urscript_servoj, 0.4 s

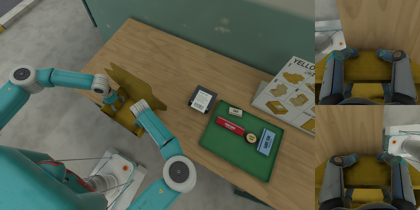R joints 86 43 -88 92 92 -74 -65, 486 -142 835, 0 1 -100, -66 75 1, 58, tips 0 -34 123, 34 0 123, 0 37 123, -36 0 123. L joints 85 30 -81 79 88 -79 -73, 507 77 835, 1 -1 -100, 76 65 0, 59, tips 0 34 123, 35 0 123, 0 -38 123, -39 0 124. Torso joints 390. Base. Camera 337 -332 1632, 32 22 -92, 49 -87 -4
servoj([1.5063, 0.7461, -1.5275, 1.5987, 1.5983, -1.2835, -1.1402]) # right
rq_move(138) # right
set_thumb([0.000, -0.034, 0.123]) # right
set_index([0.034, 0.000, 0.123]) # right
set_middle([0.000, 0.037, 0.123]) # right
set_ring([-0.036, 0.000, 0.123]) # right
servoj([1.4803, 0.5273, -1.4145, 1.3802, 1.5330, -1.3842, -1.2827]) # left
rq_move(136) # left
set_thumb([0.000, 0.034, 0.123]) # left
set_index([0.035, 0.000, 0.123]) # left
set_middle([0.000, -0.038, 0.123]) # left
set_ring([-0.039, 0.000, 0.124]) # left
set_torso([0.390])
set_base([0.000, 0.000, 0.0000])

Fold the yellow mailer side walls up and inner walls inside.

servoj([1.5037, 0.7587, -1.5271, 1.6076, 1.5964, -1.2840, -1.1443]) # right
rq_move(153) # right
set_thumb([0.000, -0.026, 0.123]) # right
set_index([0.027, 0.000, 0.123]) # right
set_middle([0.000, 0.036, 0.123]) # right
set_ring([-0.036, 0.000, 0.122]) # right
servoj([1.4779, 0.5367, -1.4135, 1.3857, 1.5327, -1.3857, -1.2862]) # left
rq_move(148) # left
set_thumb([0.000, 0.028, 0.123]) # left
set_index([0.028, 0.000, 0.123]) # left
set_ring([-0.039, 0.000, 0.123]) # left
set_base([0.000, 0.000, -0.0001])
